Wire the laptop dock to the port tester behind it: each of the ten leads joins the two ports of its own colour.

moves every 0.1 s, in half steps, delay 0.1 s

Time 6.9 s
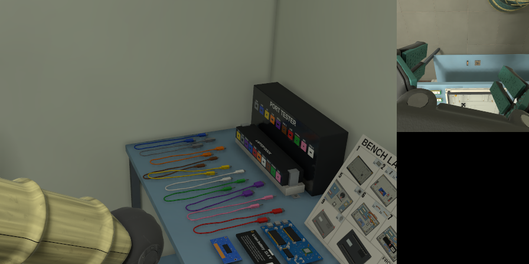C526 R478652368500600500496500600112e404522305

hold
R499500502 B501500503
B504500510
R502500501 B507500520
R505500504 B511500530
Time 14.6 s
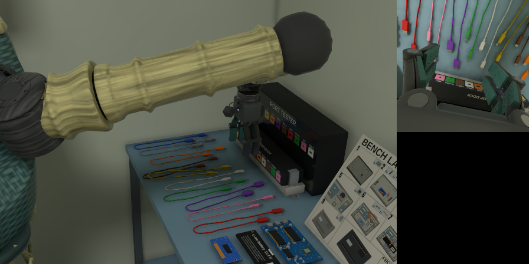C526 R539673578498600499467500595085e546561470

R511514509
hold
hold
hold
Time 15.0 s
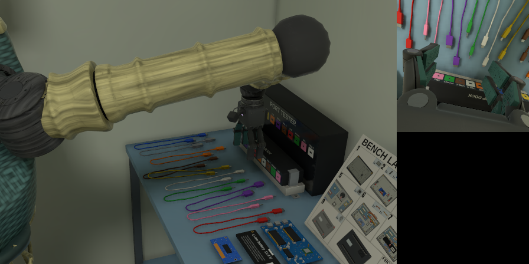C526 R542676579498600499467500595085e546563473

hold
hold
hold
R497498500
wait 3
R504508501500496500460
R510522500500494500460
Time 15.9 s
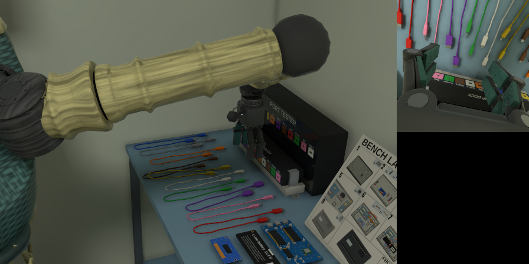C526 R542676579499600500467500595085e546563473

R520544500500492500460
R527564501501488498460
R530582500500486497500
R527590501500488497500
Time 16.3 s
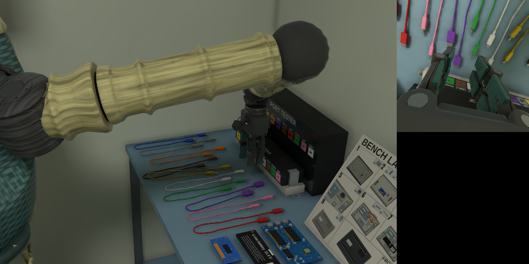C526 R546685579499600500461500592029e547567476

R514580501
R503562500500498500500
R498540499
R497526500
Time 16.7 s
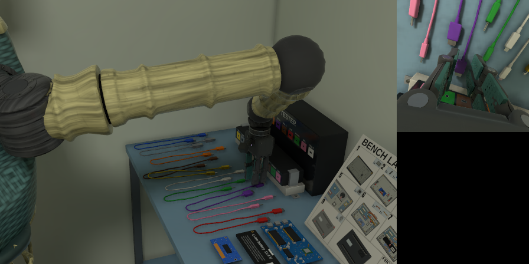C526 R550702579499600499456501590025e548575482

R499512502
hold
hold
hold
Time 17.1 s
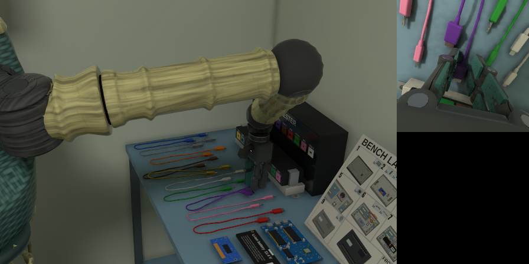C526 R550706579499600499456501590025e548577483

R498498499501500498475
hold
hold
R499500502
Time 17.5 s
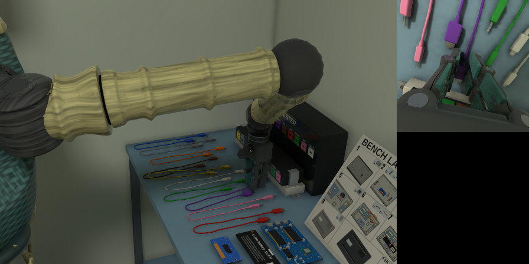C526 R550706579500600499456501590019e548577483

R498492503
R496478505
R493466520
R483458545499504502500
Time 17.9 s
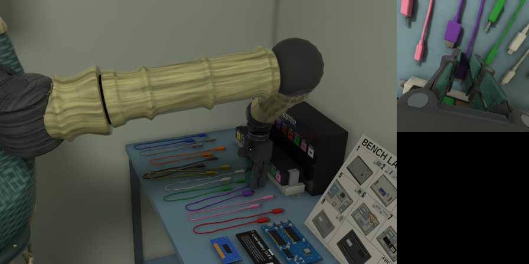C526 R550704580500600500456500590019e547576483

R472464577499506502500
R463474605500508500500
R454484619500508500500
R455488622501510498500
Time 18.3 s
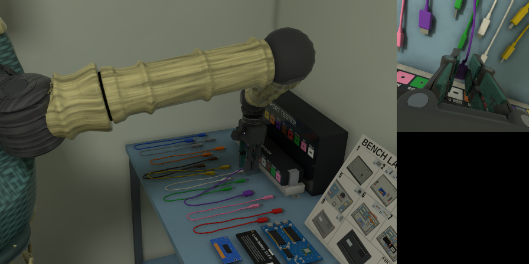C526 R544697595499600499460500592019e544574495

R459490612501510498500
R466490600503508500500
R482496577
R503502545503502500500
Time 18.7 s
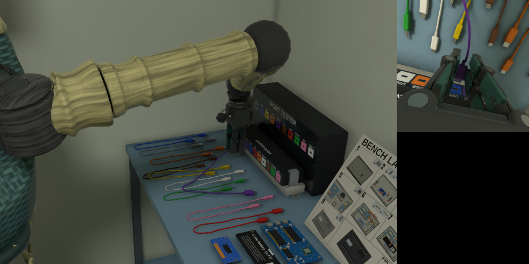C526 R536695619499600499466501594019e536576516

R513506520
hold
R503498500
hold
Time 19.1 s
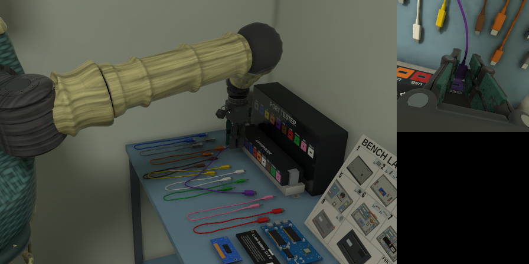C526 R537695626499600500467500594019e534579521

hold
R506500502
R515500504
R516500505
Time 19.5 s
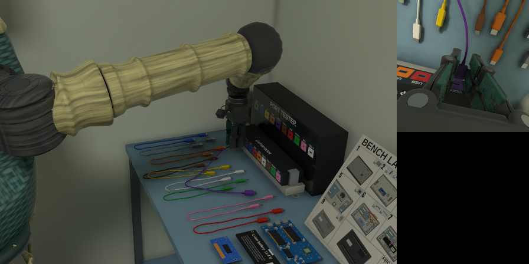C526 R537695626499600500467500594019e534579521

R516500505
R518500506
R524500508
R524500508
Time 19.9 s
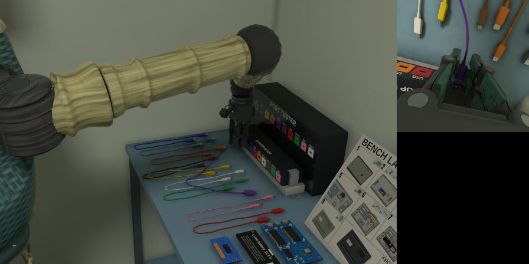C526 R540695627498600500467500594019e534581522

hold
R512500504501502496500
R504500501
R502500501
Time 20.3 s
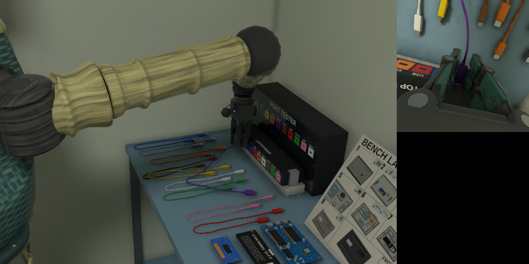C526 R541695627498600499467500594019e534581522

R498500499
hold
hold
R500498500500500500500 B500500500
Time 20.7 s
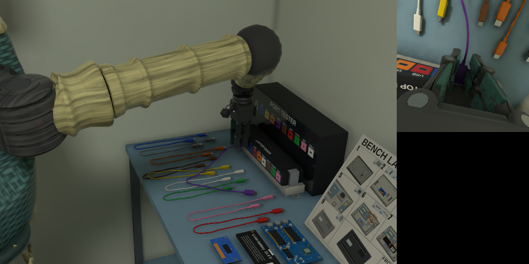C526 R541695627499600500467500594019e534580522

hold
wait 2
R500498500500500500500
hold
hold
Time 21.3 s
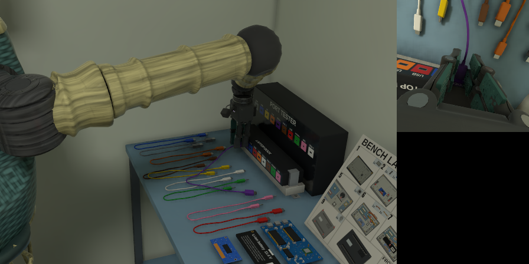C526 R541695627498600500467500594019e534580522

hold
R499500502500500500510
R499500502500500500506
hold
hold
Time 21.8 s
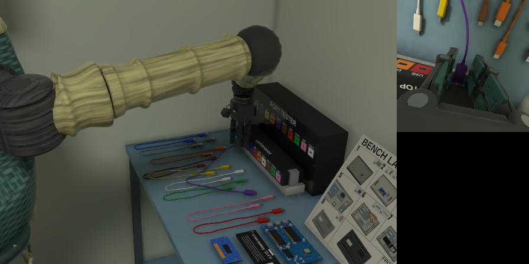C526 R541695627498600500467500594028e534581522

R498494499
R498482499500500497500
R500466497
R501452486
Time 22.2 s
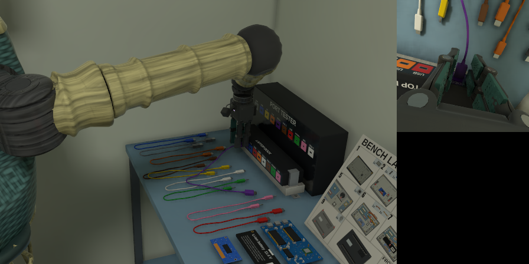C526 R541694627499600500467500594025e534579522

R506448466
R511462430
R517476399
R521482380
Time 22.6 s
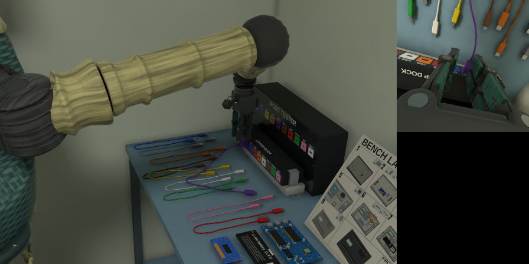C526 R542684619500600500467500594025e537572512

R521482370
R520480369
R521480370
R520482379
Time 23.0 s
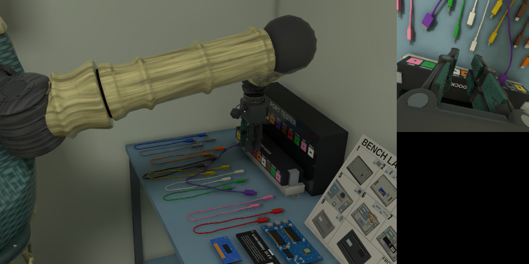C526 R547680592500600500467500594025e545567486

R517486395
R513490424
R507494455
R502498481
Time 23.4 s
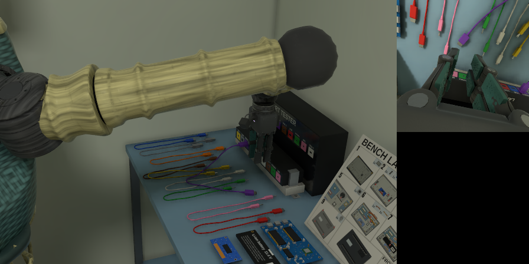C526 R550677570499600501467499594025e548566463

R502498494
R500498500
hold
R496502502498502499503
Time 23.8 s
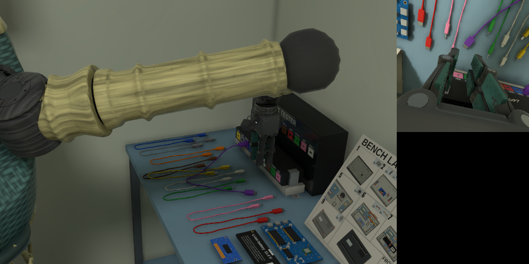C526 R551677567499600500467500594025e548566460

R490506503498510499500
R480516503500520500500
R466532504500536500500
R456550504500548500500
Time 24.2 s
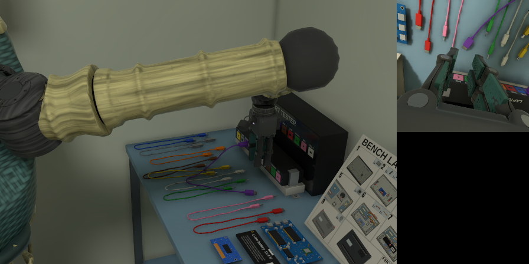C526 R549679568500600499474501597028e548566462

R458574506500546500500
R468590506500536500500
R482588501500520500500
R494572501
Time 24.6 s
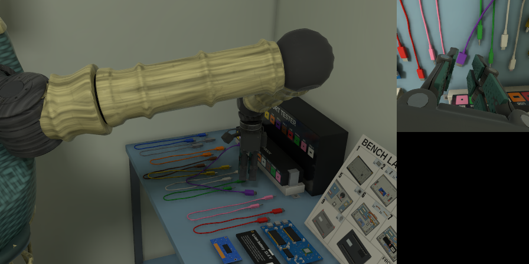C526 R541694569500600499506501600028e548569470

R498550499
R497532500
R497514500
R500502500500500500500
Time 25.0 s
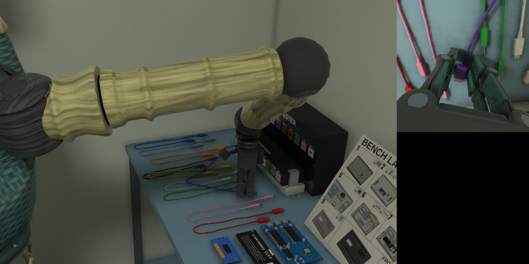C526 R540706569500600499509501600028e548574476

hold
hold
hold
R497498500500500500472
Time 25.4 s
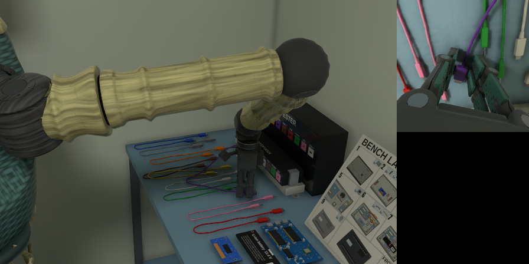C526 R540707569500600499509501600028e548575476

hold
hold
hold
hold
